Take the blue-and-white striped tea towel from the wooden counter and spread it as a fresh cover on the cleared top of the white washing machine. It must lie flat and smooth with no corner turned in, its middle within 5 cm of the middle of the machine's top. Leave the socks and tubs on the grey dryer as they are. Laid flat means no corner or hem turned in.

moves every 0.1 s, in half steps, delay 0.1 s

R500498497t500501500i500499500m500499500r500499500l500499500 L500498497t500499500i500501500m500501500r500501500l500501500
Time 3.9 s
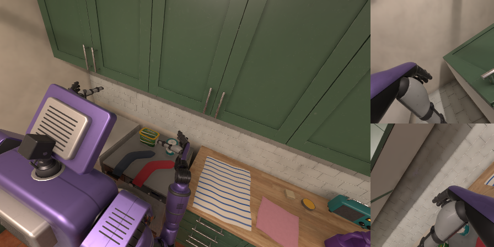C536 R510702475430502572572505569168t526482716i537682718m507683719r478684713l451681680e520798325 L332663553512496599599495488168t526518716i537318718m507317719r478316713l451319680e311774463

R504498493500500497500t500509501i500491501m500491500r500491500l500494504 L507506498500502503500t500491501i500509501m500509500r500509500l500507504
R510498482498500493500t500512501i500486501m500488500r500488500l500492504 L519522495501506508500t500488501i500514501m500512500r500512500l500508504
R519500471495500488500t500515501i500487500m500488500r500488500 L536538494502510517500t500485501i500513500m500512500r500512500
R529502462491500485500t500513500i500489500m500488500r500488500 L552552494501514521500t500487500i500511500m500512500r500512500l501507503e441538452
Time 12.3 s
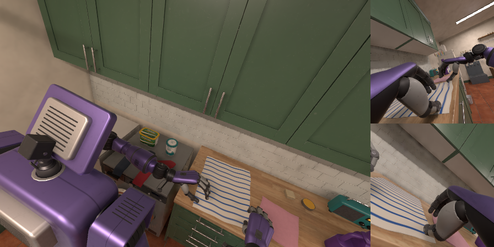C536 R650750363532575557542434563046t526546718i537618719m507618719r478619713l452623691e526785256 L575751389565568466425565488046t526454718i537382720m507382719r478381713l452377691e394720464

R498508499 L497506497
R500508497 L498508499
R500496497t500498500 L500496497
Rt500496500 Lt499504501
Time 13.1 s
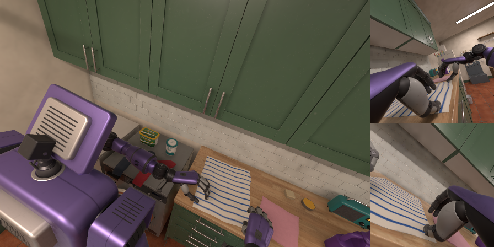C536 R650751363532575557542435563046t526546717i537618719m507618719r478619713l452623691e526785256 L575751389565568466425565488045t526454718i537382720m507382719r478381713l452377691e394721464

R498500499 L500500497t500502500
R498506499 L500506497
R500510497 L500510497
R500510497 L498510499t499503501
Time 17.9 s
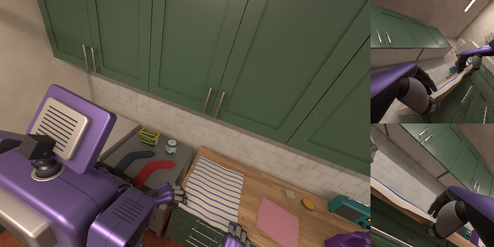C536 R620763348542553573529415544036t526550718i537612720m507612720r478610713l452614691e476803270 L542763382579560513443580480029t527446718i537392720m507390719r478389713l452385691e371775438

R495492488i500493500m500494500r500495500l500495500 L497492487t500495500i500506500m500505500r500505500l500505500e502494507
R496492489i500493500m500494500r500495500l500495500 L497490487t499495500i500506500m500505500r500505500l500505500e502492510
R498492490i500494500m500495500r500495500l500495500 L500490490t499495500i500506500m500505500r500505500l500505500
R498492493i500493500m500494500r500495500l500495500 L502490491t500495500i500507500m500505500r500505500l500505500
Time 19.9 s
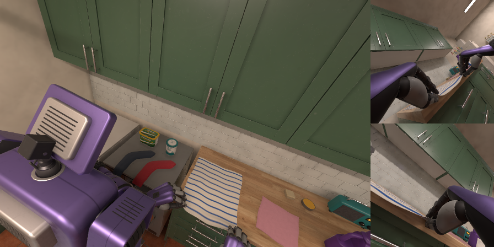C536 R619758345542553574529415544000t527564718i537588720m507588720r478588713l451592691e477802267 L543758379579560513443580480000t526429718i537408721m507410718r478412713l452408691e375773437

Rt502528490i498485494m500493496
Rt503532488i498484493m501492496
Rt503531489
hold
hold
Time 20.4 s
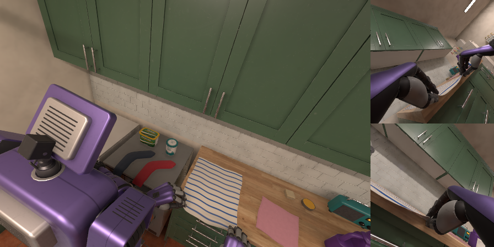C536 R619758345543553574529415544000t527567717i536589720m508587719r478588713l451592691e477802267 L543758379579560513443580480000t526429718i537408721m507410719r478412713l452408691e375773437

Rm500492496
hold
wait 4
R500494497 L498494499
R500484497e510484498 L498484499e495480512
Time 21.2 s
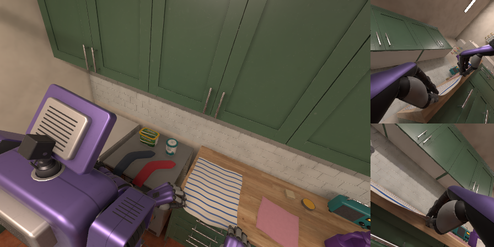C536 R619758345542553574529415544000t527567717i536589720m507587719r478588713l451592691e477802267 L543758379579560513443580480000t526429718i537408721m507410719r478412713l452408691e375773437

R498474499e508472494 L500474497e494466511
R498466499e507464495 L500464497e492458509
R498462499e509460495 L498462499t503472489i498519493m501506497e492456509
R500454497e512458495 L498452499t503476491i498517494m501505498e494452511
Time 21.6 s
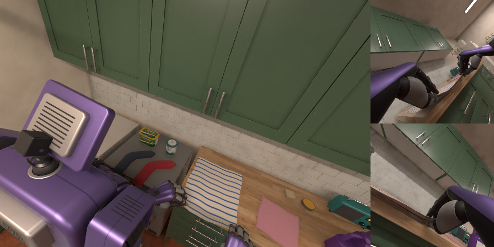C536 R619752345542553574529415544000t527568717i536590720m507586719r478588713l451592691e477796266 L543751379579560513443580480000t526429718i537408721m507410719r478412713l452408691e375767437

R498446496e515458491 L498446496t502482495i498513496m501503499e497450510
R497452497e512460495 L498452496t502485495i498512496m500502499e495452509
R498458499e511460499 L498456499e494454508
R498460499e510462503 L500460500t502482494i499512496e492456509
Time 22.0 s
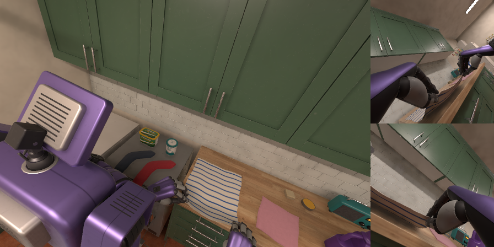C536 R619741345542553573529415544000t527568717i536590720m507586719r478588713l451592691e478787263 L543741379579560513443580480000t525431719i537410720m507411719r478412713l452408691e375757437

R500460497e509462505 L500462497501500498500t502482494i499510496e492456509
R500460497e510462503 L498462496e491456508
R500458497e512460502 L498458499t502481494i499511496m500502499e492456509
R498458496e510462503 L498458499t503482495i499509497e492456509
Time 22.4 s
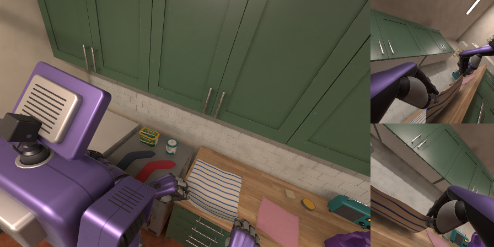C536 R620732345542553574529415544000t527568717i536590720m507586719r478588713l451592691e478778262 L543732379579559513444580480000t525431718i537411720m507411718r478412713l452408691e375747437

R498460496e509462505 L500462497e492456509
R500460497e510460503 L498460496e494456508
R498460499e510460503 L498458496e492456509
R498458499e512460502 L498458499e494454511
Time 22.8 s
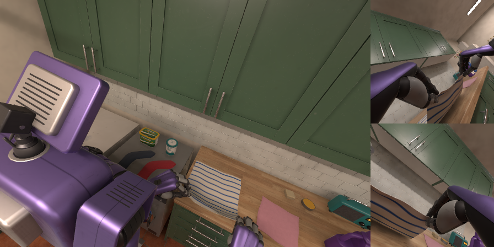C536 R620723345542553574529415544000t527568717i536590720m507586719r478588713l451592691e478768261 L543723379579559513444580480000t525431719i538410720m507411719r478412713l452408691e375738437

R500460497e510460503 L498460499e494454511
R500458497e513460503 L500458497e492454509
R498458496e513460503 L498458496e495454509
R497458497e512460502 L497456497e495456509
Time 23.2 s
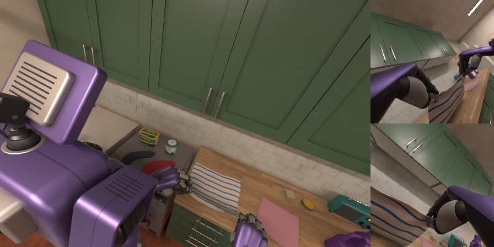C536 R620714345542553574529415544000t527568717i536590720m507586719r478588713l451592691e478759260 L544714379579559513443580480000t525431719i538410720m507411719r478412713l452408691e374728437

R498462499e510462503 L498460499e492456509
R498460499e512462505 L500460497e494456511
R500460497e513462503 L500460497e494456511
R500460497e512462505 L498460496e494456511
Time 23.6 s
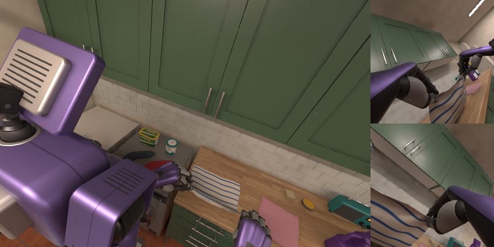C536 R619705346542553573529415544000t527568717i536590720m507586719r478588713l451592691e477750259 L544705379579559513443580480000t525431719i538410720m507411719r478412713l452408691e374719437

R498458496e512460505 L497460497e494456511
R498458496e513460503 L498458499e492456509
R500460497e513460503 L500458497e494456511
R498462499e513460503 L500460497e494456511
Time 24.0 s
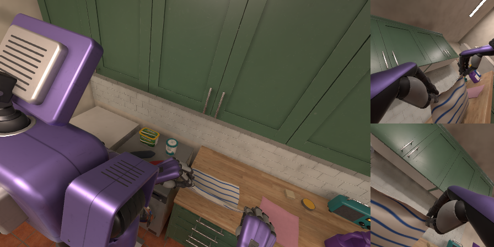C536 R619696345542553574529415544000t527568717i536590720m507586719r478588713l451592691e477741258 L543696379579559513443580480000t525431719i538410720m507411719r478412713l452408691e374710437

R500466497e511462506 L500466497e492458509
R498474496e508464509 L497474497e490462510
R498482496e508476506 L497482497e491474511
Re512492505
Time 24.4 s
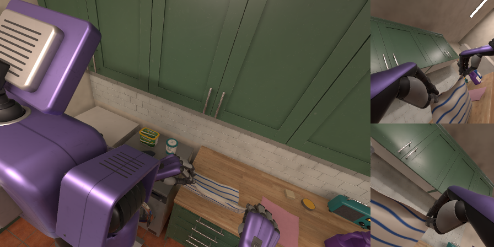C536 R619690345542553573529415544000t527568717i536590720m507586719r478588713l451592691e477732258 L543689379579559514443580480000t525431719i538410720m507411719r478412713l452408691e374702437

hold
hold
hold
hold
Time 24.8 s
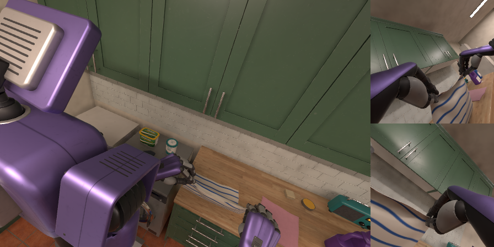C536 R620690345542553573529415544000t527568717i536590720m507586719r478588713l451592691e476730257 L543689379579559514443580480000t525430719i538410720m507411719r478412713l452408691e373701437

hold
L500498497
hold
hold
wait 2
